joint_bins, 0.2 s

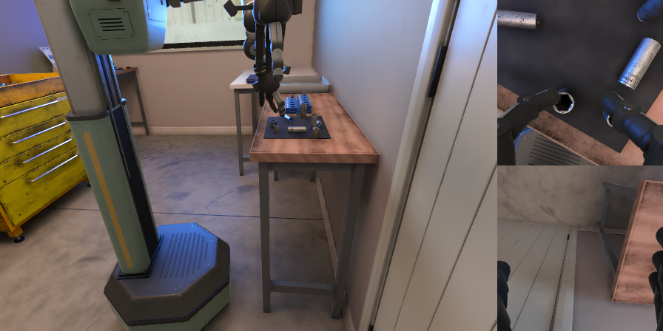R joints 138 56 -133 124 -75 20 61, 435 -314 1061, 0 0 -100, 0 100 0, 126, tips 0 -75 145, 23 74 147, 0 74 147, -23 74 147. L joints 96 7 -118 105 -72 -20 -66, 502 39 875, 34 12 -93, 28 -96 -2, 38, tips 0 29 145, 23 -103 129, 0 -27 147, -23 -103 129. Torso joints 768. Base. Camera 354 -914 1128, 3 90 -44, 100 -5 -5

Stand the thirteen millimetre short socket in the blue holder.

128 127 128 128 128 128 128 255 128 128 128 128 128 128 128 128 128 128 128 128 124 111 127 119 130 129 132 77 128 128 128 128 128 128 128 128 128 128 128 128 128 128 128 128
